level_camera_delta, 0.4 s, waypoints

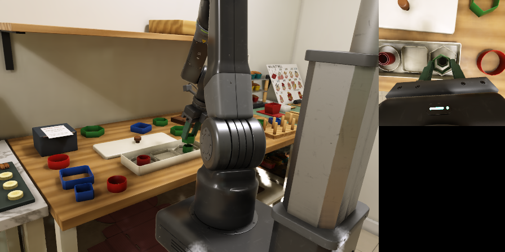R 21 334 964, -26 94 22, 66 0 75, 44. Base. Camera 1270, 2 30 95, 100 -6 0

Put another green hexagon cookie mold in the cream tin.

R500506500500500500497 B500500500
